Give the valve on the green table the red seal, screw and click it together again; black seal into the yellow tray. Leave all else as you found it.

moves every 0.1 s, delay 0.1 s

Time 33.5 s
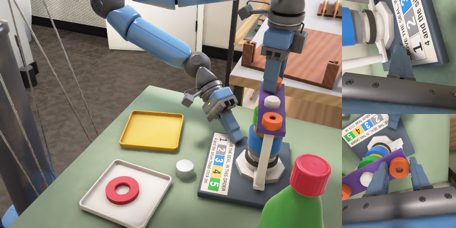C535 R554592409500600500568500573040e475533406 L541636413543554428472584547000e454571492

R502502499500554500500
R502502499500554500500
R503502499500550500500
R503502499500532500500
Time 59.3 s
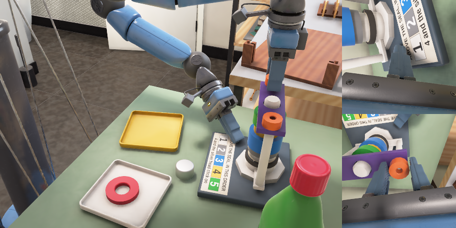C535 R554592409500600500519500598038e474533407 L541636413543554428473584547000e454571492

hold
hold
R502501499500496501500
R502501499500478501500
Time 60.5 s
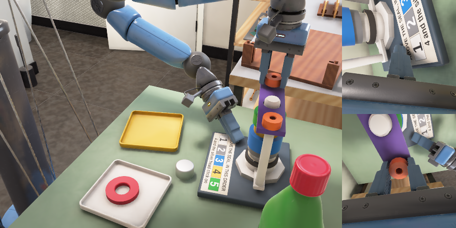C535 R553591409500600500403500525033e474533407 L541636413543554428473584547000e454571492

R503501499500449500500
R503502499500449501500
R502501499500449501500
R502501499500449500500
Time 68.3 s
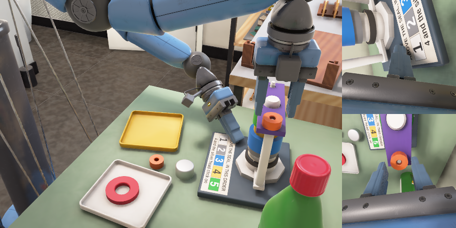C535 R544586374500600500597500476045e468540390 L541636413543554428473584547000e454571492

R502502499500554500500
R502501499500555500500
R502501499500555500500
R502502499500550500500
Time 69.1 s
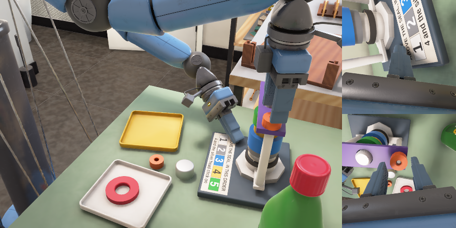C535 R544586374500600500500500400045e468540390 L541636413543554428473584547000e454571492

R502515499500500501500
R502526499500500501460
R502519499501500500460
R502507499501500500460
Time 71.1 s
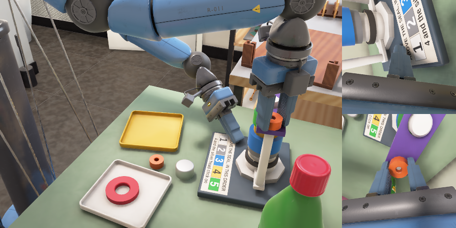C535 R545593373499600500590501544033e467541390 L541636413543554428472584547000e453571492

R501501500501446500500
R501501500501446500500
R501501500501446500500
R501501500501445500500
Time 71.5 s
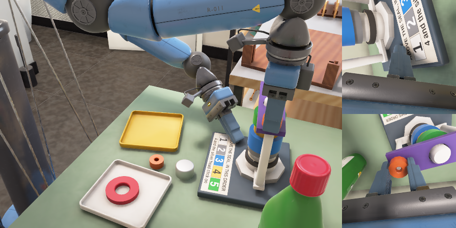C535 R545593374500600499517501598033e467541390 L541636413543554428473584547000e453571492

R501501499501445501500
R501501499501446501500
R501501499501446501500
R501501499501446501500
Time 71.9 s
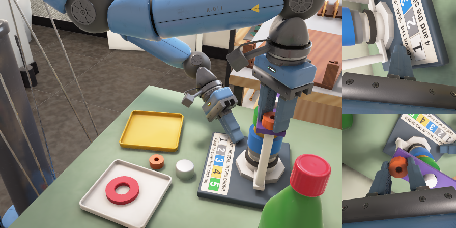C535 R545593374500600499447501585033e467541390 L541636413543554428473584547000e454571492

R501501498501446501500
R501501498501446501500
R501501498500446501500
R501501498500445501500
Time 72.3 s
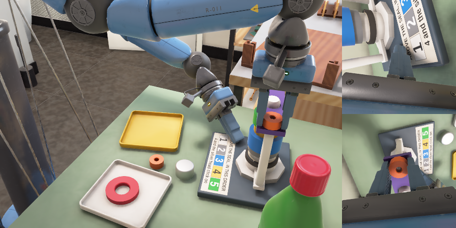C535 R544592374500600500402501518033e467541390 L541636413543554428473584547000e454571492

R502501498500445501500
R502501498500446501500
R502501498500446501500
R502501498500450501510
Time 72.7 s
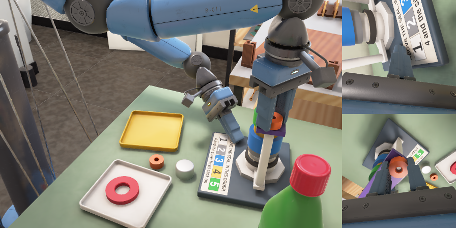C535 R544592374500600500421500438033e467541390 L541636413543554428473584547000e454571492

R503502498500469501508
R503502498500489501500
R502502499
hold
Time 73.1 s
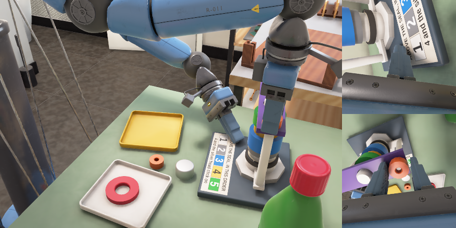C535 R544592374500600500460500409043e467541390 L541636413543554428473584547000e454571492

hold
hold
R502502499500500500500
hold
hold
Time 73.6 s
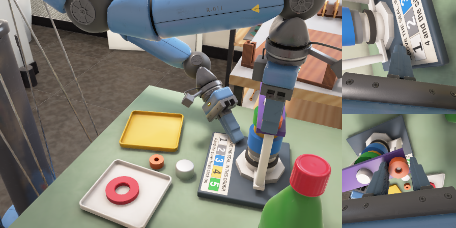C535 R544592374500600500459500409041e467541390 L541636413543554428473584547000e454571492

hold
R503502499500523500500
R503501499500547500500
R502501499500554501500
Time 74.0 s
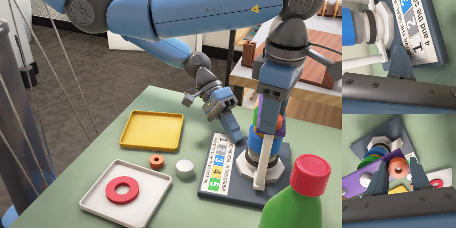C535 R544592374500600500430500428041e467541390 L541636413543554428473584547000e454571492

R502502499500554501500
R503502499500554500500
R503502500500554500500
R502502499500554501500
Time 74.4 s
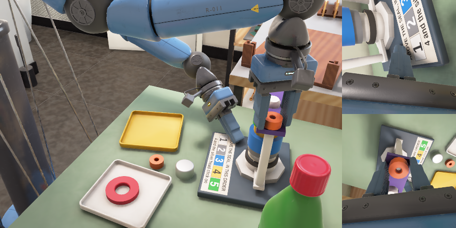C535 R544592374500600500400500503041e467541390 L541636413543554428473584547000e454571492

R502502499500555501500
R502502499500555500500
R502502499500554500500
R503502499500554501500
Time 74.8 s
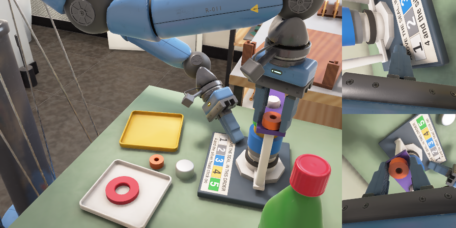C535 R544592374500600500428500570041e467541390 L541636413543554428473584547000e454571492

R503501499500554501500
R502501499500554500500
R502502499500555500500
R502502499500555500500
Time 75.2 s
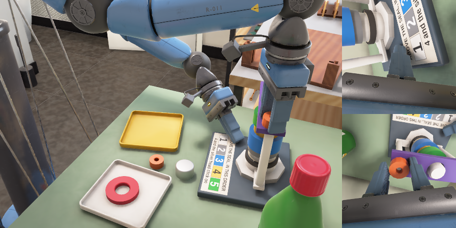C535 R544592374500600500514500599041e467541390 L541636413543554428473584547000e454571492

R503502499500554500500
R503502499500554501500
R503501499500555501500
R502502500500554500500
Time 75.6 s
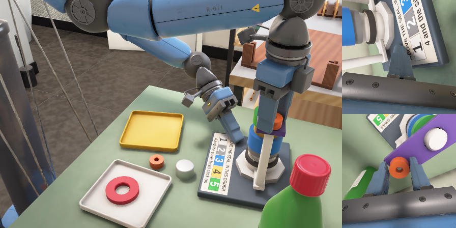C535 R544592374499600500583501556041e468541390 L541636413543554428473584547000e454571492

R502502499500554500500
R502502499500554500500
R502502499500551500500
R502502499500532500500
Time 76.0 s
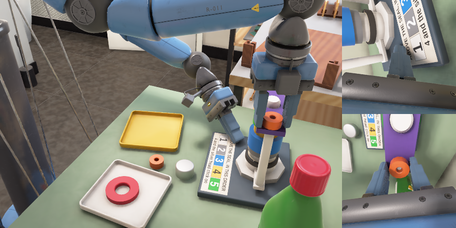C535 R544592374500600500599500487041e467541390 L541636413543554428473584547000e454571492

hold
R503502499
R503502499501500500460
hold
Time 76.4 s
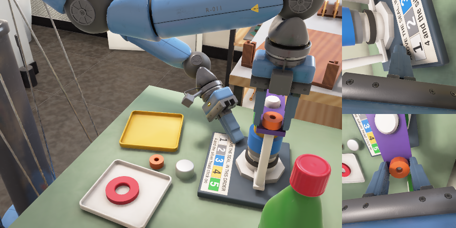C535 R544592374500600500595500469041e467541390 L541636413543554428473584547000e454571492

hold
hold
hold
hold
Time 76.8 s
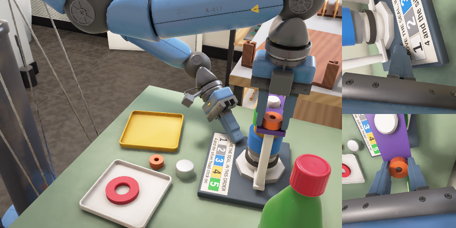C535 R544592374500600500595500469033e467541390 L541636413543554428472584547000e454571492

R502502499500496501500
R502502499500477501500
R502502499500456501500
R502502499500447500500
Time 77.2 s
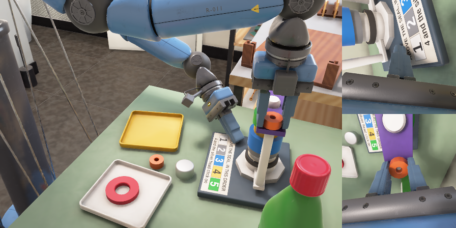C535 R544592374500600500600500504033e467541390 L541636413543554428473584547000e454571492

R502502499500446500500
R502502499500446500500
R502502499500445500500
R502502499500445500500
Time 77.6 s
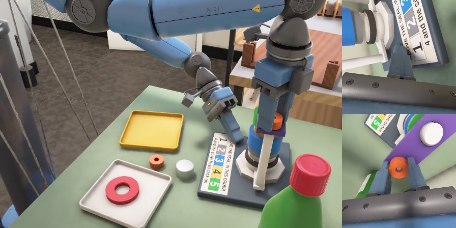C535 R544592374500600500564500577033e468541390 L541636413543554428473584547000e454571492

R502502499500446500500
R502502499500446500500
R502502499500445500500
R501502499500445500500
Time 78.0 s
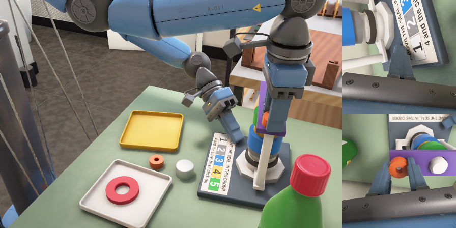C535 R544592374499600500497500600033e468541390 L541636413543554428473584547000e454571492

R501502499501446500500
R502502499501446500500
R502502499501446500500
R502502499501445500500
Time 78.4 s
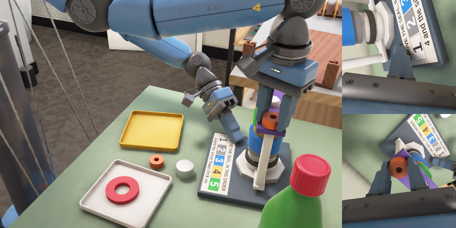C535 R544592374499600499423500564033e468541390 L541636413543554428473584547000e454571492

R502502499501445500500
R502502499501446500500
R502502499501446500500
R502502499501446500500
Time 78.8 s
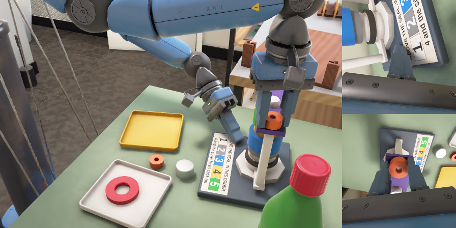C535 R544592374500600499401500486033e467541390 L541636413543554428473584547000e454571492

R502502499501445501500
R502502499501445501500
R502502499501450500510
R502502499501469501507
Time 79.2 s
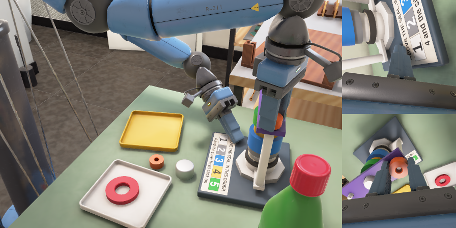C535 R544592374500600500451500413033e467541390 L541636413543554428473584547000e454571492

R502502499501489501500
hold
hold
hold
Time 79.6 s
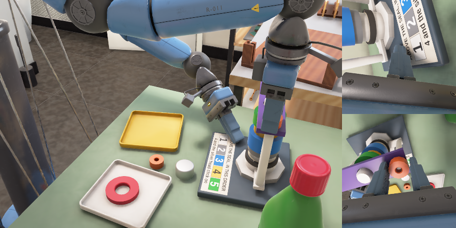C535 R544592374500600500460500409040e467541390 L541636413543554428473584547000e454571492

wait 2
R502502499500523500500
R502502499500547500500
R503502499500554501500
R503501499500554501500
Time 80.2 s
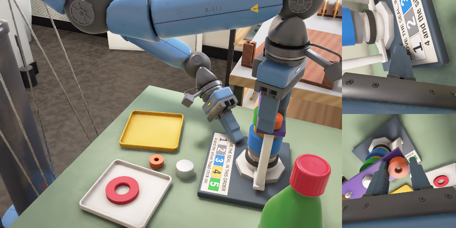C535 R544592374500600500423500436040e467541390 L541636413543554428473584547000e454571492

R502501499500554501500
R502502499500555501500
R503502499499555500500
R503502499499554500500
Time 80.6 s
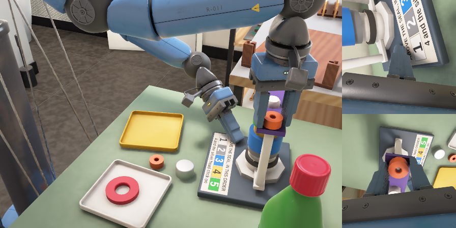C535 R544592374500600500400500504040e467541390 L541636413543554428473584547000e454571492

R502502499500554500500
R502502499501554501500
R502502499501555501500
R503501499500555500500
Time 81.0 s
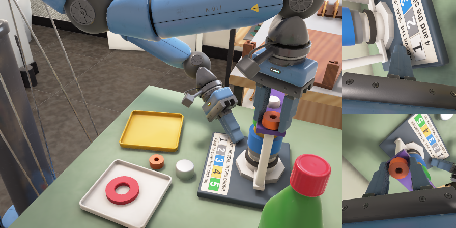C535 R544592374500600500436500576040e467541390 L541636413543554428473584547000e454571492

R502502499499554500500
R502502499500554501500
R503502499500554501500
R503502499500554500500
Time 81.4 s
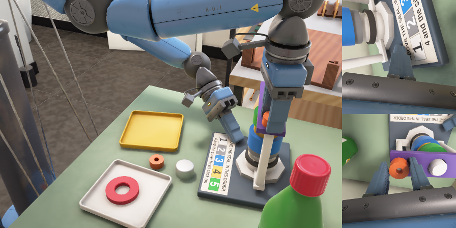C535 R544592374500600500524500597040e467541390 L541636413543554428473584547000e454571492

R502502500500555500500
R502502499500555500500
R502501499500554500500
R502502499500554500500
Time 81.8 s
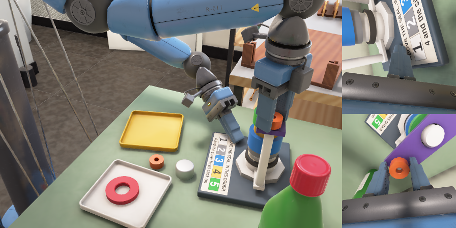C535 R544592374500600500588500547040e467541390 L541636413543554428473584547000e454571492

R503502499500554501500
R503502499500551501500
R503501499500532500500
R502502499
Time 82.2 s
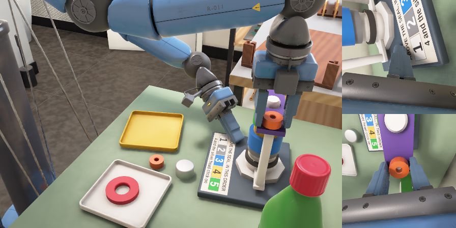C535 R544592374499600500596501473040e467541390 L541636413543554428472584547000e454571492

hold
R502502499500500500460
hold
hold
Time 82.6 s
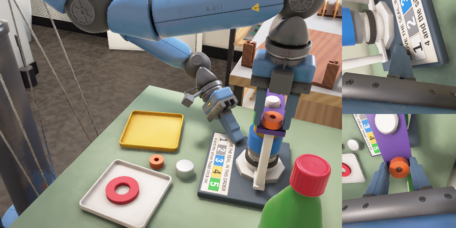C535 R544592374500600500595500469040e467541390 L541636413543554428473584547000e454571492

hold
R502502499501496501500
R502502499501476501500
R502502499500456500500
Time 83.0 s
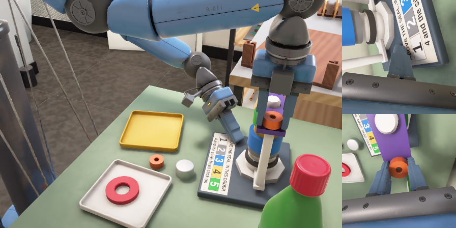C535 R544592374500600500597500476033e467541390 L541636413543554428473584547000e454571492

R502502499500448501500
R502502499500446501500
R502502499500445500500
R502502499500445500500
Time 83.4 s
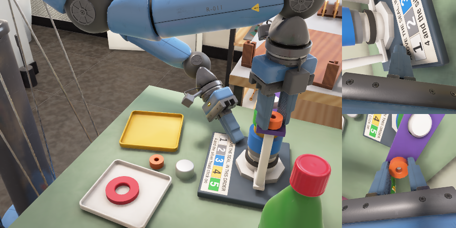C535 R544592374500600500585500553033e467541390 L541636413543554428473584547000e454571492

R502502499500446501500
R502502499500446501500
R501502499500446500500
R501502499500445500500
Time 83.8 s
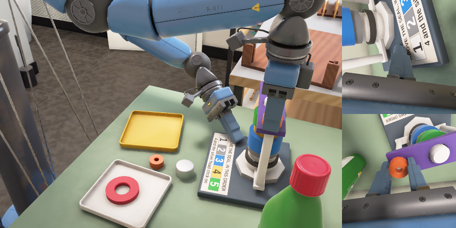C535 R544592374500600500518500598033e467541390 L541636413543554428473584547000e454571492

R501502499500445501500
R501502499500446501500
R502502499500446500500
R502502499500446500500
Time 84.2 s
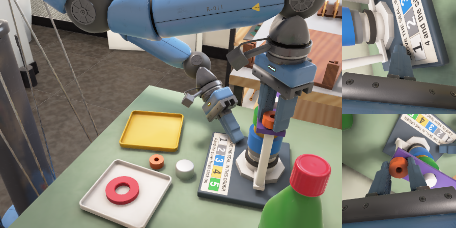C535 R544592374500600500447500585033e467541390 L541636413543554428473584547000e454571492

R502502499500445500500
R502502499500445500500
R502502499500446500500
R502502499500446500500
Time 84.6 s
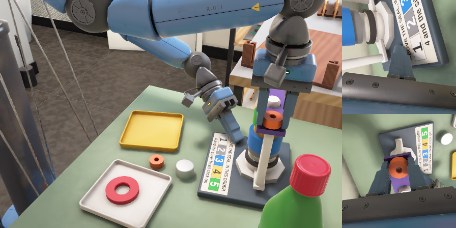C535 R544592374500600500400500507033e467541390 L541636413543554428473584547000e454571492

R502502499500445500500
R502502499500445500500
R502502499500446500500
R502502499500450500510
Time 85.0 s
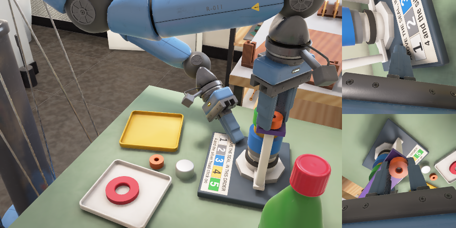C535 R544592374500600500421500438033e467541390 L541636413543554428473584547000e454571492

R502502499500469500507
R502502499500489500500
hold
hold
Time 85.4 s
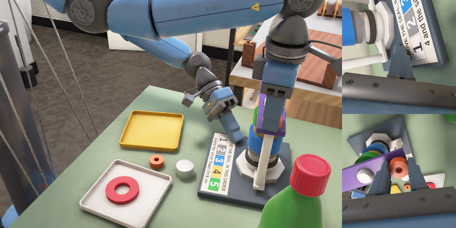C535 R544592374500600500460500409038e467541390 L541636413543554428473584547000e454571492

hold
hold
hold
R503501499501523501500
R503501499501545501500
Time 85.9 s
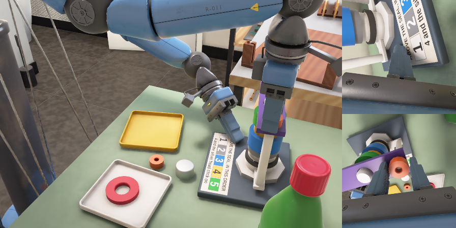C535 R544592374500600500455500411040e467541390 L541636413543554428473584547000e454571492

R502502499500551500500
R502503499499552500500
R502502499500552501500
R503501499500552501500
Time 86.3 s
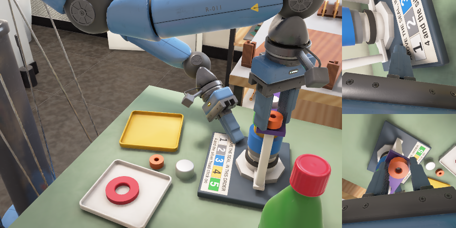C535 R544592374500600500402500479040e467541390 L541636413543554428473584547000e454571492

R502502499500552500500
R502502499500552500500
R502502499500552501500
R503501499500552501500
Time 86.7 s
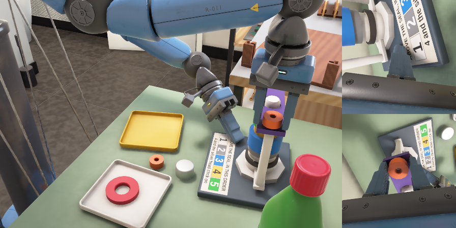C535 R544592374500600500412500547040e467541390 L541636413543554428473584547000e454571492

R503502499500552500500
R502502499500552500500
R502502499500552501500
R502502499500552501500
